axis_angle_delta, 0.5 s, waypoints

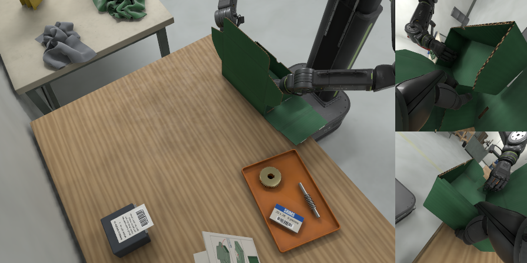R 458 -50 797, 3 -7 -100, -2 100 -7, 4, tips 13 36 102, 18 51 103, 4 54 103, -10 54 101, -23 57 91. L 482 179 825, 34 2 -94, -4 100 0, 0, tips 25 -36 103, 17 -47 105, 5 -39 102, -10 -37 99, -23 -49 91. Base. Camera 1034 695 1872, -21 -45 -87, -85 52 -6

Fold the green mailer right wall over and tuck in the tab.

right position: -0.1 0.2 -0.4; rotation: -0.96 0.18 0.20 6.6; gripper: 0.0; thumb: 0.6 3.2 -2.1; index: 0.0 -1.5 -0.6; middle: 0.0 -0.4 0.0; ring: 0.0 -0.2 0.0; little: 0.1 -0.1 0.0
left position: -1.2 2.2 0.9; rotation: -0.73 0.14 0.67 0.3; gripper: 4.4; thumb: -1.3 2.7 0.1; index: 0.0 -2.3 0.0; middle: 0.0 -2.8 0.3; ring: -0.2 -3.2 0.3; little: 0.0 -2.3 0.1
base: 0.0 0.0 0.0
